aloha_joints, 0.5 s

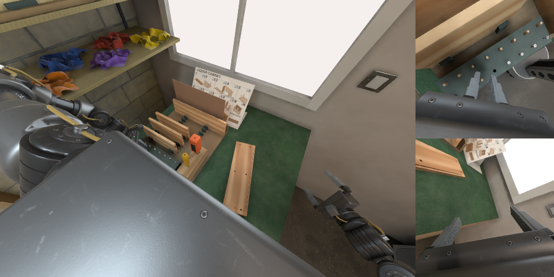R joints 18 59 -60 114 7 -12 -21, 509 -242 185, 74 57 -35, 47 -6 88, 110. L joints 47 95 -107 105 -18 3 51, 244 565 87, 21 -23 -95, -68 -73 3, 22. Torso joints 881. Base. Head 34 55. Camera 110 41 766, 47 32 -82, 56 -83 0
[0.825, 1.650, -1.862, 1.834, -0.314, 0.051, 0.884, 0.20, 0.323, 1.036, -1.043, 1.986, 0.120, -0.209, -0.360, 1.00, 0.881, 0.000, 0.000, 0.000, 0.591, 0.966]

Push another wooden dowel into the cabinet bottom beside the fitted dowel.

[0.816, 1.640, -1.872, 1.832, -0.283, 0.020, 0.873, 0.20, 0.323, 1.035, -1.043, 1.985, 0.120, -0.209, -0.360, 1.00, 0.881, 0.000, 0.000, 0.000, 0.590, 0.966]
